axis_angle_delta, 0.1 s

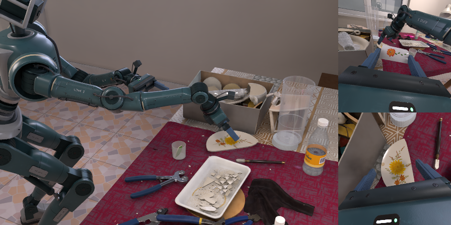R 698 -537 59, 59 -7 -81, -11 -99 0, 110. L 500 -308 128, 48 -88 -7, -88 -47 -10, 75. Camera 46 -1662 912, 29 80 -52, 94 -35 0

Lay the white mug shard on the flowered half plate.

right position: -0.1 -0.2 -0.8; rotation: -0.94 0.14 -0.32 0.2
left position: -0.7 -0.4 -0.4; rotation: -0.07 -0.39 -0.92 0.6; gripper: 6.3
